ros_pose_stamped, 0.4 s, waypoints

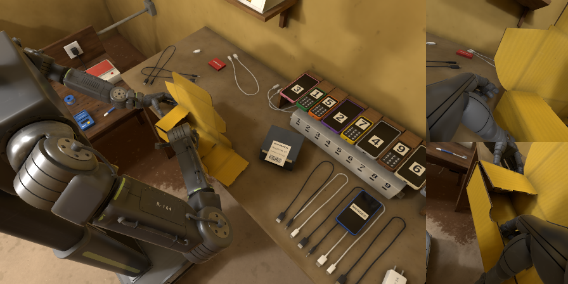R 347 -61 873, -14 -9 -99, 64 75 -16, 81, tips 13 -10 103, 17 89 104, 4 87 105, -11 91 102, -23 88 86. L 409 112 904, 23 -87 -44, -97 -25 -1, 71, tips 8 4 104, 18 -80 105, 4 -80 105, -10 -80 102, -23 -81 89. Base. Camera 167 -533 1668, 29 46 -84, 77 -64 -9
right_pose: {position: {x: 0.3472, y: -0.0607, z: 0.8726}, orientation: {x: -0.346, y: -0.934, z: 0.069, w: 0.051}}
right_gripper: {position: 0.0806}
right_thumb: {thumb_x: 0.0130, thumb_y: -0.0100, thumb_z: 0.1034}
right_index: {index_x: 0.0173, index_y: 0.0888, index_z: 0.1043}
right_middle: {middle_x: 0.0036, middle_y: 0.0866, middle_z: 0.1048}
right_ring: {ring_x: -0.0109, ring_y: 0.0905, ring_z: 0.1021}
right_little: {little_x: -0.0235, little_y: 0.0880, little_z: 0.0856}
left_pose: {position: {x: 0.4091, y: 0.1120, z: 0.9038}, orientation: {x: 0.671, y: -0.519, z: 0.421, w: 0.322}}
left_gripper: {position: 0.0706}
left_thumb: {thumb_x: 0.0076, thumb_y: 0.0036, thumb_z: 0.1041}
left_index: {index_x: 0.0180, index_y: -0.0796, index_z: 0.1054}
left_middle: {middle_x: 0.0038, middle_y: -0.0797, middle_z: 0.1053}
left_ring: {ring_x: -0.0104, ring_y: -0.0799, ring_z: 0.1021}
left_little: {little_x: -0.0234, little_y: -0.0809, little_z: 0.0894}
base: {forward: 0.0000, left: 0.0000, turn_left: 0.000}

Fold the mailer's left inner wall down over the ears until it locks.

right_pose: {position: {x: 0.3435, y: -0.0610, z: 0.8553}, orientation: {x: -0.344, y: -0.931, z: 0.097, w: 0.071}}
right_thumb: {thumb_x: 0.0129, thumb_y: -0.0106, thumb_z: 0.1034}
right_index: {index_x: 0.0179, index_y: 0.0890, index_z: 0.1045}
right_middle: {middle_x: 0.0036, middle_y: 0.1016, middle_z: 0.1048}
right_little: {little_x: -0.0234, little_y: 0.0882, little_z: 0.0857}
left_pose: {position: {x: 0.4081, y: 0.1068, z: 0.9055}, orientation: {x: 0.682, y: -0.512, z: 0.437, w: 0.284}}
left_gripper: {position: 0.0550}
left_thumb: {thumb_x: 0.0145, thumb_y: -0.0067, thumb_z: 0.1051}
left_index: {index_x: 0.0180, index_y: -0.0706, index_z: 0.1054}
left_middle: {middle_x: 0.0038, middle_y: -0.0707, middle_z: 0.1053}
left_ring: {ring_x: -0.0104, ring_y: -0.0750, ring_z: 0.1021}
left_little: {little_x: -0.0234, little_y: -0.0729, little_z: 0.0914}
base: {forward: 0.0001, left: 0.0001, turn_left: 0.000}
